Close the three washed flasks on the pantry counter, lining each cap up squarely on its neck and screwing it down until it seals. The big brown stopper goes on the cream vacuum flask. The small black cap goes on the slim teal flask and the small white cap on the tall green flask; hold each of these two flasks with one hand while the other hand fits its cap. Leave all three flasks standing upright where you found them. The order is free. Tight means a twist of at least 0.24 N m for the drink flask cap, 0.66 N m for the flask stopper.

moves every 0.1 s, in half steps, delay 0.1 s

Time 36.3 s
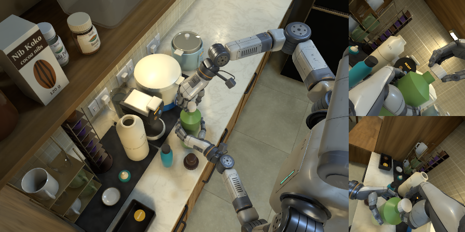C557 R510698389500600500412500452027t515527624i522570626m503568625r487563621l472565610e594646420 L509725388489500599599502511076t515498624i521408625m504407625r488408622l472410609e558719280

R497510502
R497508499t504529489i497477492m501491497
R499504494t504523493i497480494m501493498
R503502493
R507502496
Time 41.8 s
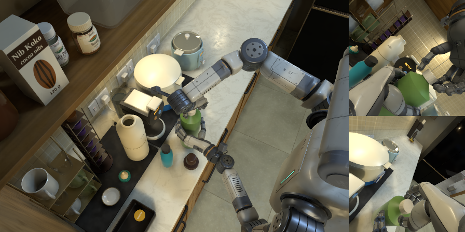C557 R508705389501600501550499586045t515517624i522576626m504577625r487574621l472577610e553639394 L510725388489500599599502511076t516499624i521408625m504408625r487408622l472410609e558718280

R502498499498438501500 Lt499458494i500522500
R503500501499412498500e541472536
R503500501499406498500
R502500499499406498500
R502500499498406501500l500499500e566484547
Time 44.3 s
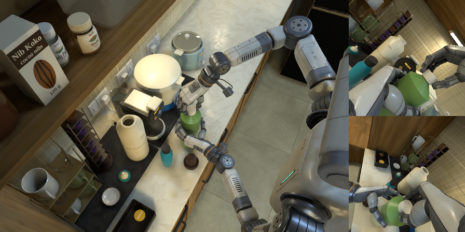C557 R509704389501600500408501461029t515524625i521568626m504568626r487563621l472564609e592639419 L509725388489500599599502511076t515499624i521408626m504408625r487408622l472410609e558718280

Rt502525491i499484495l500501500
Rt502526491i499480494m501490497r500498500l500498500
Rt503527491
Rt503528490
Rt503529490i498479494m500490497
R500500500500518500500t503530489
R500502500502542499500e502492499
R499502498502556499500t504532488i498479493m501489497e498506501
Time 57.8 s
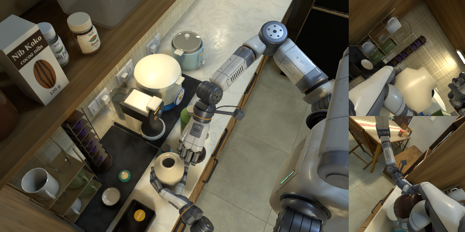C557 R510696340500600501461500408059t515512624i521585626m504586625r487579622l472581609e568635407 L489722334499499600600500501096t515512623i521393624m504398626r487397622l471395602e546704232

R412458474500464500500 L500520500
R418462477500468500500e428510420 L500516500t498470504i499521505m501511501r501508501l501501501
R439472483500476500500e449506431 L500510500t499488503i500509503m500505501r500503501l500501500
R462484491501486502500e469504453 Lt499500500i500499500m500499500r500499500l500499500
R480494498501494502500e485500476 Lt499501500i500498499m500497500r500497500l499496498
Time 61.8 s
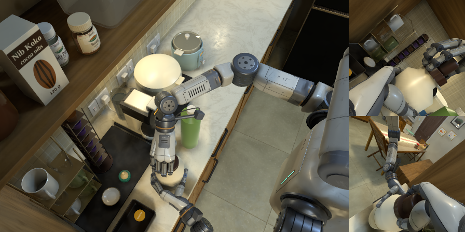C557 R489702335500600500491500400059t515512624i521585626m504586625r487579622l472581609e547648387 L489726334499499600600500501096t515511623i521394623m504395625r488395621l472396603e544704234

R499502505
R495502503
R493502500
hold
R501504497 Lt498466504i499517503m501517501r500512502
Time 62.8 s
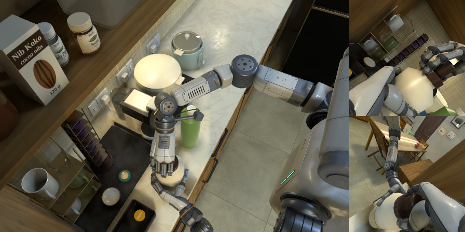C557 R489704335500600500491500400059t515512624i521585626m504586625r487579622l472581609e547650387 L489726334499499600600500501096t515512623i521395623m504396626r487396622l472396603e544704233

R500512500
R498510501
R498514501500500500500 Lt499465504
R498500501
hold
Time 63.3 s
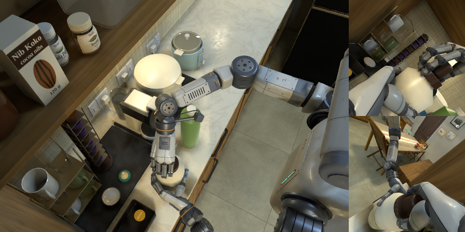C557 R489705335500600499491499400059t515511624i521585625m504586625r487579622l472581609e547651387 L489726334499499600600500501096t516512623i521395623m504396626r487396622l472396603e544704234

hold
hold
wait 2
R498502501
R498504501500506500500
R500504500500536500500
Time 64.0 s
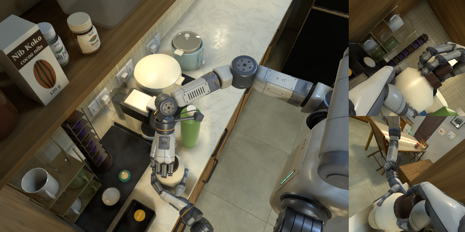C557 R489705335500600500491500400059t515511624i521585625m504586625r487579622l472581609e547651387 L489726334499499600600500501096t516512623i521395623m504396626r487397622l472396603e544704234

R499504498501568502500
R499504498500580500500e531444535 Li500518503m500517500
R498502497498578501500e520412506
R498502497498572501500
R500502496498564501500
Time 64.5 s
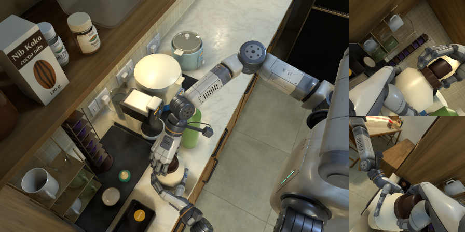C557 R489705335500600501441501419059t514511624i522585625m504586625r487579622l472581609e553639393 L489726334499499600600500501096t517512623i521395623m504396626r487397622l472396603e544704233

R499502494498558501500e495396419
R498500497498548501500
R498500497498538501500t505539490i499479497m501485498r500497499
R496500498498532501500e499446402
R499500498499530498500
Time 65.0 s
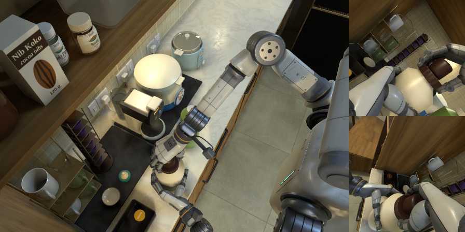C557 R489706334500600501410500457059t512511624i522584626m504586625r487579622l472581609e553614373 L489726334499499600600501501096t516512623i521395623m504396626r487397622l472396603e544704233

R499500498499530498500t506539490i498479497r501495499e502488464
R496500498498532501500e498506508
R493500497498550501500e492520529
R492500498498572501500e482534525
R493500497501584502500e473544514
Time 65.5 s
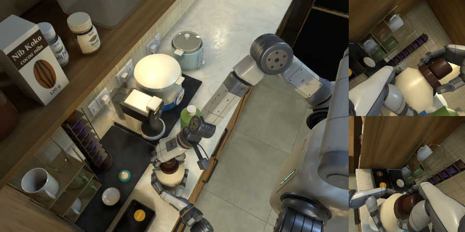C557 R489706334500600500401500488059t514511624i521584625m504586626r487578621l472581609e553612366 L489727334499499600600501501096t516512623i521395623m504396626r487397622l472396603e544704233

R492500495501588502500t506539490r500497499e466556502
R493500497498588501500e463566492
R495500499498588501500e465572484
R495500499501590502500e464582475 Lt499464504m500516501r500511502
R495502499501588502500t505536492i499481498m501486498e468586466
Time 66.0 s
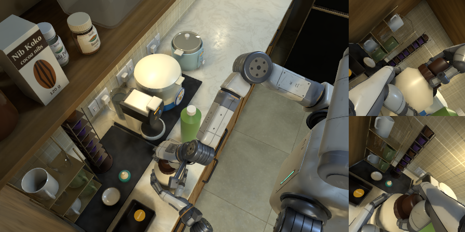C557 R488706334500600500422500562059t515511624i521584625m504585626r487578621l472581609e544627367 L489726334499499600600501501096t516511623i521395623m504396626r487397622l472396603e543704233

R497502499500562500500t502517498i499491499m501494499r500499500e480562470
R500502500499528498500t500499500i500501500m500501500r500501500
Rt500497500i500502500m500502500r500503500l500503500 L503502501
Rt501496500i500504500m500504500r500505500l500504500
Rt501489500i500510500m500509500r501511500l501509499
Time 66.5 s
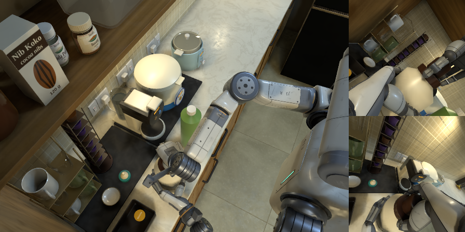C557 R487706334500600501456500590064t514508624i521586625m504587625r487580621l472581609e540639361 L489726334499499600600500501096t517511623i521394623m503396626r487397622l472396603e544704233

Rt501492500i500507500r501511500
Rt500496500i500501500m500503500
R501502502500498500500t500501500m500497500r500503500
R503502501500472500500t500502500l500501500e503514536
R503502501500434500500e511532575 Lt496464504r501511502
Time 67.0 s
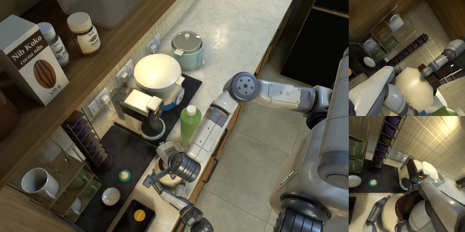C557 R487706334500600500456500590078t515500624i521592626m504594626r487592621l473590608e540639362 L489726334499499600600500501096t517511623i521395623m503396626r487397622l472396603e544704233

R503500501499410498500e522556601
R503500501500404500500l500502500e531558601
R503500501498406501500
R503502501500406500500l500502499
R504500502500406500500
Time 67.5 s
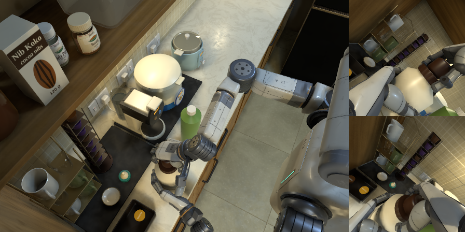C557 R488706334500600500406500534075t515502624i521591626m504592626r487592621l473592608e546650385 L489726334499499600600500501096t517511623i521395623m503396626r487397622l472396603e544703234

R502500503500406500500
R500500504500412500500l499503499 Lt496464504m501516500
R499500503500420500500
R499500503500426500500
R499502503500428500500
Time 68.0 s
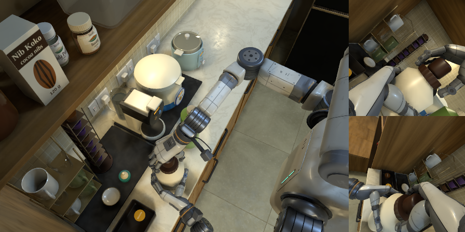C557 R489706334501600500411501453075t515502624i521591626m504592626r487592621l473591608e554651397 L489726334499499600600500501096t517511623i521395623m504396626r487396622l472396603e544703234

R498502504501428502500
R498502501501424502500e484538477
R498502501500416500500
R500500500500426500500
R500500500500456500500
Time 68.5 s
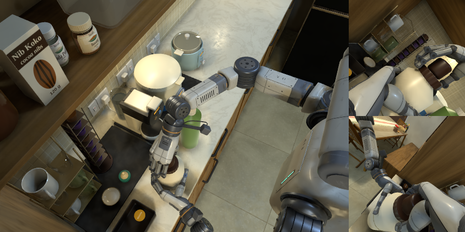C557 R488706335500600500462500407075t515502624i521591626m504592626r487592621l473592608e551659392 L489726334499499600600500501096t516511623i521395623m504396626r487396622l472396603e544704233

hold
R500500500
Rt500511500i500491500m500491500r500489501l500490501
Rt500513500i500489500m500488500r500487501l500488501
Rt500512500i500489500m500488500r500488500l500492500
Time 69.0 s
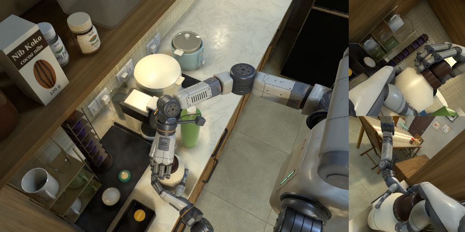C557 R489706335500600500481500402071t515504624i521590626m504590626r487590621l473590609e549660389 L489726334499499600600500501096t516511623i521395623m504396626r487396622l472396603e544704233

Rt500504500i499500500m500501499r500499500l500501500
Rt501520499i500493500m500498499
Rt502535494i499485498m500494498
Rt503539492i500480498m501490499
Rt504539491i499477497m501487498r500499500l500499500
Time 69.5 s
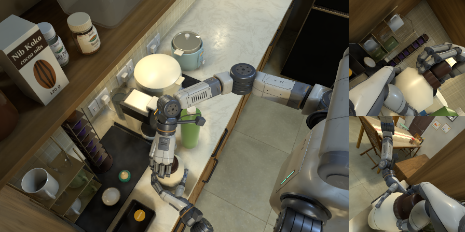C557 R489706335500600500481500402060t514511624i521586626m503586625r487582622l473584610e549660389 L489726334499499600600500501096t516511623i521395623m504396626r487396622l472396603e544704233

Ri499476497m501486498r500497500l500497500
hold
Rt504539490
R499502498498512501500
R499502498498546501500
R499502498500572500500
R499500498498578501500
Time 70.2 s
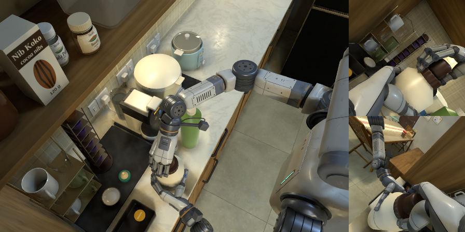C557 R489706335500600501460501409059t515511625i521586626m504585625r487579622l473581610e551660392 L489726334499499600600500501096t516511623i521395623m504396626r487396622l472396603e544704233

R498500497498576501500
R500500496498576501500e509498511
R498500497498578501500e501526497
R496500498498580501500
R495500496498582501500
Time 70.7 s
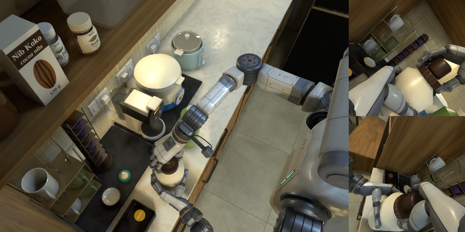C557 R489706335501600501409501458059t514511624i521586626m504586626r487579622l473581610e555658397 L489726334499499600600500501096t516511623i521395623m504396626r487396622l472396603e544704233

R495500496499572503500
R496498498499560503500
R497498499499550503500
R496498500501546502500
R496498498501548502500
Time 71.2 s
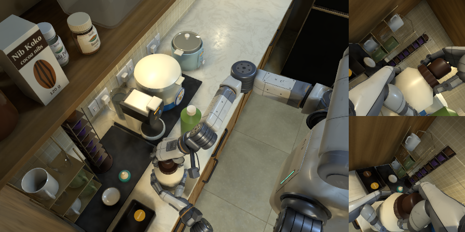C557 R488707334501600500401501514059t513511624i521586626m504586626r487579622l473581610e550659390 L489726334499499600600501501096t516511623i521394623m504396626r487396622l472396603e543704233

R496498498501548502500t507539490
R497498499501540502500e482486471 Lt498464504i499519504
R496498500501530502500
R497498502501524502500
R498498501501524502500t512539490m500485497r500499500
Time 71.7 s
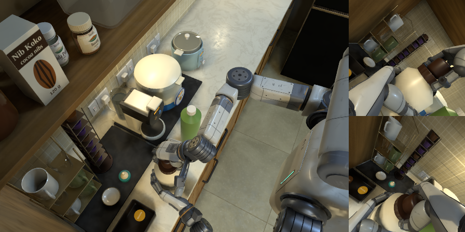C557 R488707334501600500412500547059t510511624i522585626m504586626r487580622l473581610e545658382 L489726334499499600600500501096t516511623i521394623m504396626r487396622l472396603e543704233

R498498501501524502500
R496498500500524500500t515539490m499485497r500494499
R496498500500520500500
R498498501501516502500t517540490
R498498501501512502500t518540490r500498500
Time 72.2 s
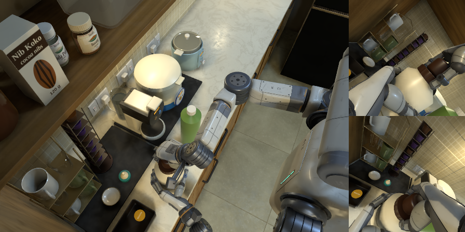C557 R488707334501600500421501561059t508511624i522584626m504586625r487578622l473581610e543659378 L489726334501499600600500499096t516511623i521394623m504396626r487396622l472396603e543703233

R498500501501512502500
R497500502500514500500t519541489
R497500502500514500500
R497500502501514502500t520541489i497478496
R500500500500498500500 L500500500500500500500
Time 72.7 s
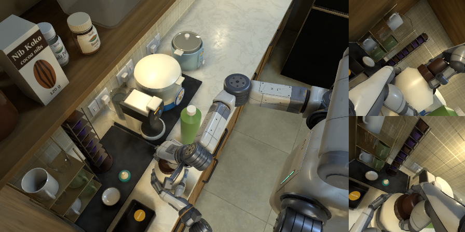C557 R488707334500600500425500566059t509511624i522584626m504586625r487579622l473581610e543659376 L489726334501499600600500499096t516511623i521394623m504396626r487396622l472396603e542703233

Rt521541489
hold
Rt518541489i498477497r500501500
hold
R500500500500500500500
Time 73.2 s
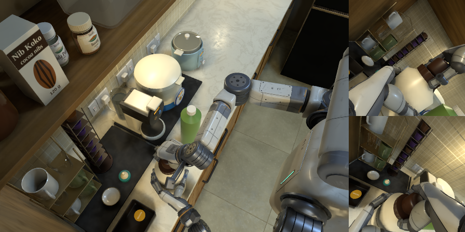C557 R488706334501600500422501563060t513511624i522585625m504585625r487578622l473581610e543659377 L489726334503499600600500497096t516511623i521394623m504396626r487396622l472396603e540702232

Rm499486498r501497499
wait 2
Rt513531494i498482498m500490499r500499500
Rt505511500i499494500m500497500r500500501
Rt500499500i500501500m500501500r500501500l500501500
Rt501497500i500503500m500503500r500503500l500503500
